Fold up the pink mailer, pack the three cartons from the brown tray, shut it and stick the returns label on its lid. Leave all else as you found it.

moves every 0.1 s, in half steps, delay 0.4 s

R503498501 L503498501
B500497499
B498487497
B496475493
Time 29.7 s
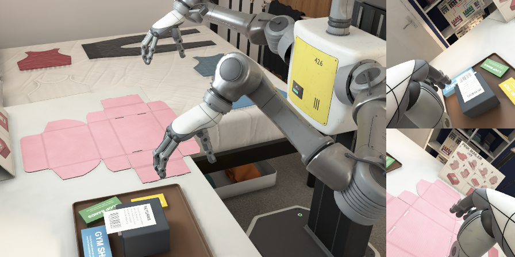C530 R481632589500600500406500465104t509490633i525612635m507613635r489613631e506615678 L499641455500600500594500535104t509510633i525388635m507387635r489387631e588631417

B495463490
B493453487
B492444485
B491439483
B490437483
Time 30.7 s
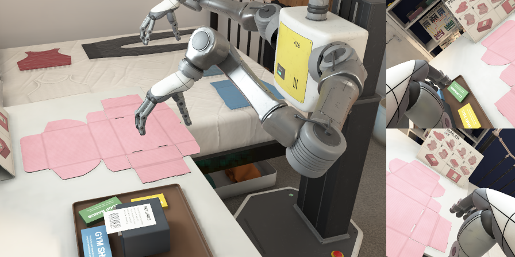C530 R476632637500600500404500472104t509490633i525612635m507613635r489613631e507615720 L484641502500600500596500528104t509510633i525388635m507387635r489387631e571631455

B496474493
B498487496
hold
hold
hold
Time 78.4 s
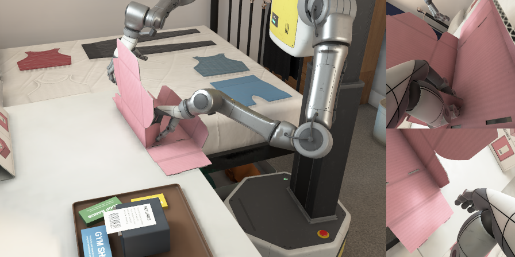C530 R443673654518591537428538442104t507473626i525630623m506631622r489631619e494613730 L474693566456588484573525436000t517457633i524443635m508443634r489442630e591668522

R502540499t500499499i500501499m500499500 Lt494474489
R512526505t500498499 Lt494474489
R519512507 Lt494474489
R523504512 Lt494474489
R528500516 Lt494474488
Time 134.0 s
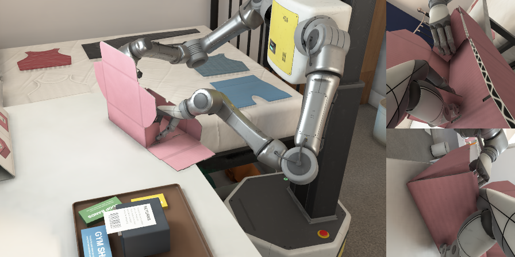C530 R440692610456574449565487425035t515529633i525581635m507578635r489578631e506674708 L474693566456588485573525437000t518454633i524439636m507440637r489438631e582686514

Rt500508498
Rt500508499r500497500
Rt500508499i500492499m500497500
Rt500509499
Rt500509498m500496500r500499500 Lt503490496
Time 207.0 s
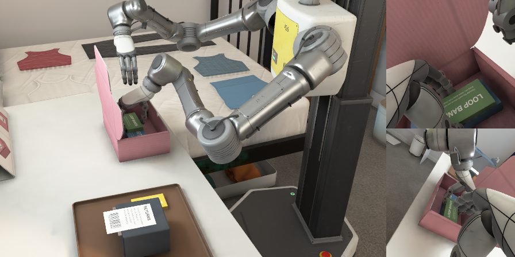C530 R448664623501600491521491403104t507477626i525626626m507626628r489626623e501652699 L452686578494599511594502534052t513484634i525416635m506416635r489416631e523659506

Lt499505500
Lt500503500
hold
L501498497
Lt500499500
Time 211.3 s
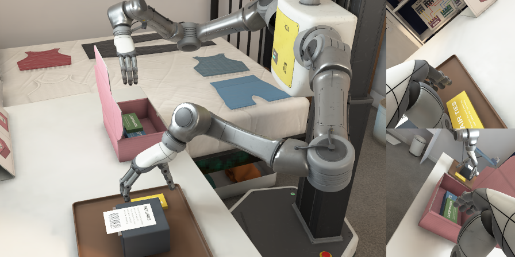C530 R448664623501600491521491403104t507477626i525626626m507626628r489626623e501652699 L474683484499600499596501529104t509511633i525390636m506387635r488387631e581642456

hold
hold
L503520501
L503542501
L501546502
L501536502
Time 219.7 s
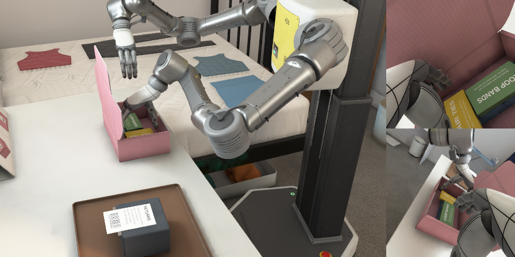C530 R448656623501600491521491403104t507477626i525626626m507626628r489626623e501645699 L459678561499600499594502535099t509506634i525391635m507391636r488390631e527644493

R502456499e499456496 L503456501e499456503
R504458501e499458496 L502458499e500458500
R504470501e501466496 L502470499e503464501
R502484499e501480496 L502484499
hold
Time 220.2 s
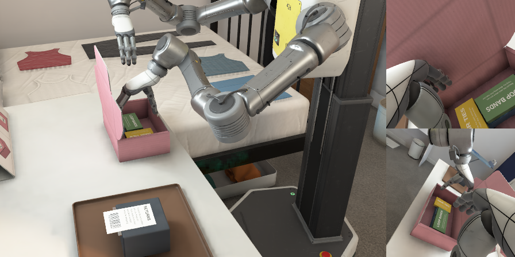C530 R448644623501600491521491403104t507477626i525626626m507626628r489626623e500633699 L459666561499600499594502535099t509506634i525391635m507391636r488390631e526632494

L502500499
hold
hold
B500500501
B498494510
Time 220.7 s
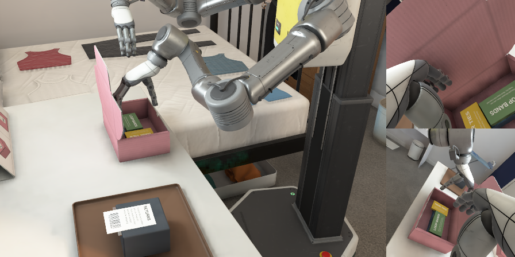C530 R448638623502600491521491403104t507477626i525626626m507626628r489626623e501626699 L460660562499600499594502535099t509506634i525391635m507391636r488390631e527625494

B494483526
B490471544
B487463554
R504498507 B487462555
B489468548
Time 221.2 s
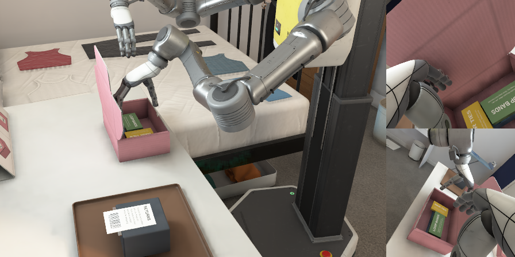C530 R448638621502600492523491403104t507477626i525626626m507626628r489626623e500626699 L461660560499600499593501537099t509506634i525391635m507391636r488390631e528625494

B493478534
B497490516
hold
hold
hold
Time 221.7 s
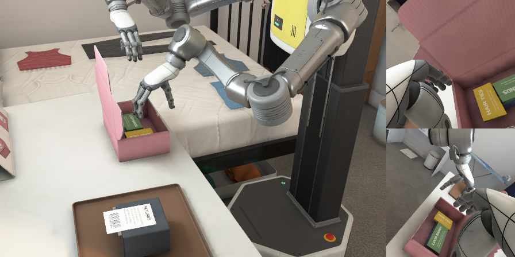C530 R451638612503600492540491409104t507477626i525626626m507626628r489626623e488626696 L475660553499600498585502553099t509506634i525391635m507391636r488390631e552625499

hold
hold
hold
hold
hold
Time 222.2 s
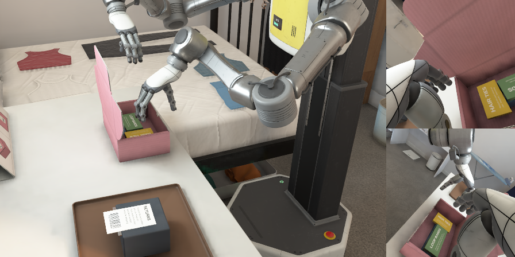C530 R451638609503600492541491409104t507477626i525626626m507626628r489626623e486626695 L476660551499600499584502554099t509506634i525391635m507391636r488390631e556625500

hold
R505510490503514497500t500502500i500498501m500497501r500498501 L493476492513506508500t500498500i500502500m500501500r500502500
R506522479508530491500t501505502i500494504m500493504r500495504 L483454480526510515500t501495500i500506500m500505500r500505500
R507526475509536489500t501508504i500491506m500490506r500492506 L478448469533512517500t501492500i500508500m500508500r500508500
R504522478507536489500t501510506i500490507m500489507r500490506 L475450462535514516500t502491500i500510500m500510500r500510500
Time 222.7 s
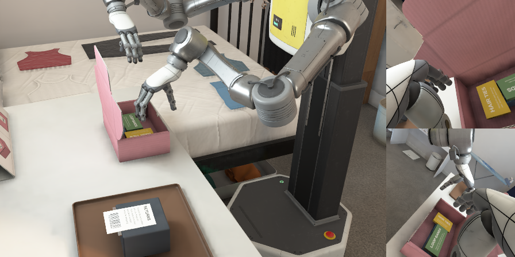C530 R451638609503600492541491409104t507477626i525626626m507626628r489626623e486626695 L476660552499600499584502554099t509506634i525391635m507391636r488390631e556625500

R499518484505536488500i500489505m500489504r500489504 L475452447535514516500t502490500i500510500m500510500r500511500
R496514489505534488500t500502500i500489503m500489501r500489502 L476454432534512514500t502490500i500510500m500511500r500511500
R497512490503532491500t500499499i500489501m500489500r500489501 L483458413533510513500t502489500i500510500m500511500r500511500
R496510493503528491500t500501500i500491500m500490500r500490501 L489462399531510511500t502490500i500511500m500511500r500510500e562468457
R494508494502530487500t501506502i500491500m500490500r500490500 L490470402528508510500t502490500i500511500m500511500r500511500
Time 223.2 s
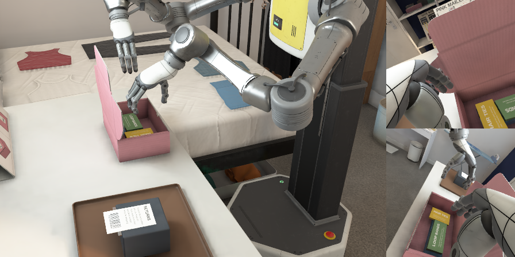C530 R451644605510599496514495401104t508485631i525616633m507614635r489616630e488630694 L469649546488596523589500546079t511497634i525402636m507401636r488400631e565623492

R490506495500532485500t501509502i500491500m500489500r500490500 L487476420524506509500t502491500i500511499m500511499r500511500
R487504498500534485500t501510501i500490500m500489500r500490500 L485488452518502509500t501491500i500506499m500506499r500505500
R485502500500536485500t501509501i500489500m500489500r500489500 L485494480511498507500t500498500i500505500m500505500r500505500
R485498505498536486500t501509500i500489500m500489500r500489500 L487500493508494504500t500498500
R482496510496534487500t502509500i500489500m500489500r500489500 L489500497508494504500t500499500i499500500m500501500
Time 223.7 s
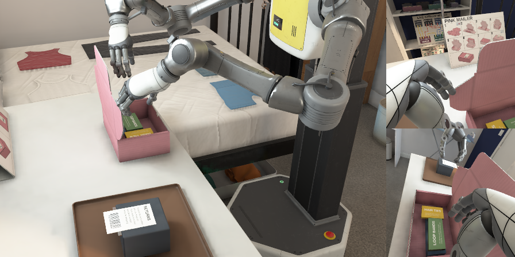C530 R450647602521598495484498401091t509491633i525599635m507597635r489599631e489633694 L465640524483585550593497537046t513481634i525419636m507418636r488418632e580616482

R473490521493534485500t502510500i500489500m500490500r500489500 L491500497506494505500t501489498i499504499m499503499
R464484532493534485500t502510500i500495500m500495500r500495500 L491500499506494505500t500498500i500501500m500501500
R459478544491534486500t502511500i500496500m500497500r500495500 L492500500504492505500t500497500i500502500m500501500
R455476550491534484500t502511500i500497500 L494500500503492503500t499504501i501498501m500499501
R454476552489534485500t502511500 L496500499503492503500m500499500
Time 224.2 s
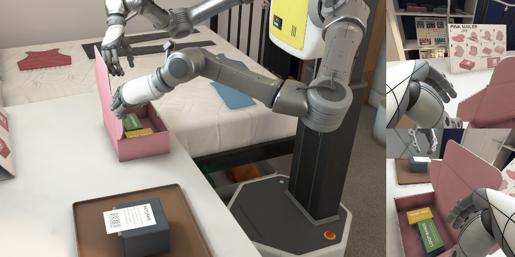C530 R445647602531594484453501412059t511506634i525582635m506580635r489582631e491636694 L461639519478578558592498538034t514475634i524425635m507425635r488424631e582617481

R454476548490534488500t500502500i500499500m500499500 L496500499503494503500t500502500
R463482537491532490500t500511499i499493499m500496499 L498500501503494503500
R471488522491528492500t500501500i500500501m500500501 L498498501501494504500
R480494509492524494500t501504500i500501500m500501500 L500498500501496502500
R485498500492522496500t500500501e508518487 L500498500
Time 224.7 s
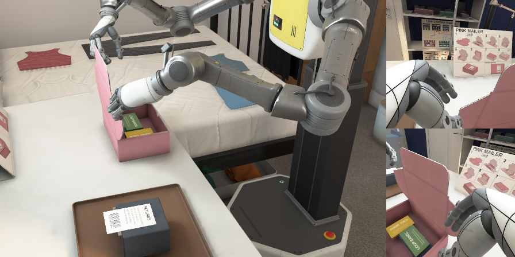C530 R433641613537586465428503431037t514522634i525575635m506575635r489575631e493636700 L458639518471576559590499544032t515473634i525425636m507425635r488425631e582621483

R489500497493520498500
R491500497493520498500
R491500497493520498500
R491500497493520498500
R491498497493518498500
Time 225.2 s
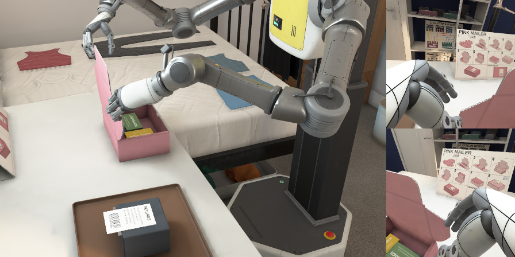C530 R426639616532581450414503449032t515526634i525574635m506575635r489575631e495638702 L457640518469574559588500547032t515473634i525425636m507425635r488425631e582623483

R492498496494516500500
R493500498496516499500
R494502500496514501500
R495500497496512501500
R497500497496510501500
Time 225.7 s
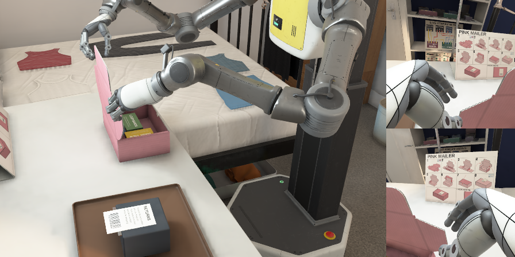C530 R422639615524577441406502465032t515526634i525575635m506575635r489575631e497642700 L457640518469574559588500547032t515473634i525425636m507425635r488425631e582623483

R497500499496508501500
R500502500499506503500
hold
hold
hold
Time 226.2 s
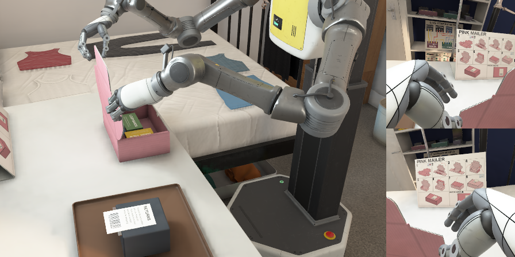C530 R420639614517575436403501476032t515526634i525575635m506575635r489575631e500646698 L457640518469574559588500547032t515473634i525425636m507425635r488425631e582623483

hold
hold
L501498504
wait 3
R502514485 L497516516500498500500
R505530469501500497500t500502500i500499500m500499500r500498500 L491534530501498497500t500499500i500503500m500502500r500502500
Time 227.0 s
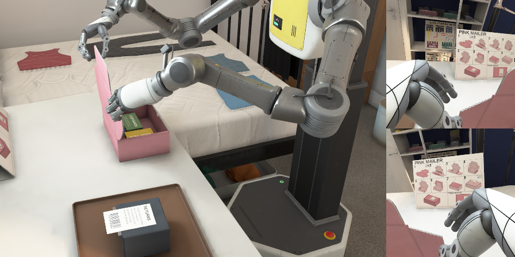C530 R420640614515575435402500478032t515526634i525575635m506575635r489575631e500647698 L457640518469574559588500547032t515473634i525425636m507425635r488425631e582623483

R506542460t501506500i500496500m500496500r500495500 L484544536t501496500i500506499m500505500r500505500
R508540464 L484542535i500506499r500505500
R510532472t501505500i500496500m500496500r499495500 L490530528t501496500i500506500m500505500r500505500
R509518482t501504500i500496500m500496500r499495500 L495516518t500497500m500505500r500506500e488508510
Rt501504500i500496500m500496500r500495500 Lt500497500i500504500m500505500r500505500e493478492
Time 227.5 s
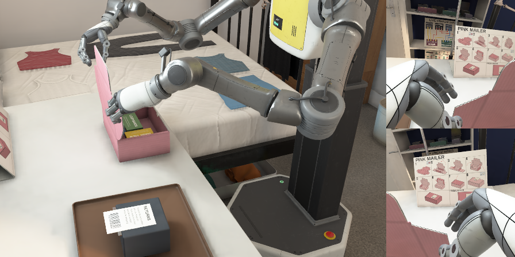C530 R420644609516575435402501478031t515527634i525574635m506574635r489574631e501648696 L455644522469574559588499548030t515473634i525427636m507426635r488426631e580625485

R502500499t501504500i500496500m500496500r500495500 Lt500497500i500505500m500505500r500506500e495450477
Rt501504500i500496500m500496500r500495500 Lt500497500i500505500m500505500r500506500e495438472
Rt501504500i500496500m500496500r500495500 Lt501497500i500505500m500505500r500506500e494436475
Rt501504500i500496500m500495500r500495500 Lt501496500i500506500m500505500r500506500e491438480
R503498501t501504500i500496500m500495500r500495500 L503498501i500506500m500505500r500505500e492456488
